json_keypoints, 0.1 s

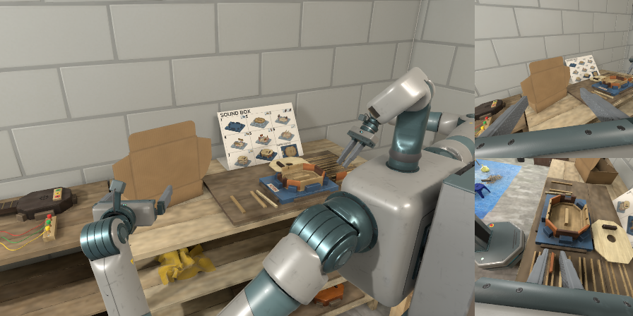R 508 -455 107, 17 63 -76, 97 -26 0, 28. L 511 433 289, 77 -61 -17, -62 -79 3, 128. Base. Camera -262 704 737, 72 -55 -41, -61 -79 -2
{"right": {"points": [488.3, -530.1, 198.6, 485.2, -448.7, 107.3, 531.2, -460.8, 107.3]}, "left": {"points": [418.4, 506.4, 309.7, 465.2, 374.8, 290.8, 556.7, 491.1, 287.0]}, "base": [0.0, 0.0, 0.000]}

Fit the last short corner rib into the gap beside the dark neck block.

{"right": {"points": [488.7, -530.9, 191.4, 484.7, -450.6, 99.2, 530.7, -462.3, 99.2]}, "left": {"points": [418.3, 506.9, 309.5, 465.2, 375.3, 290.7, 556.6, 491.6, 286.8]}}
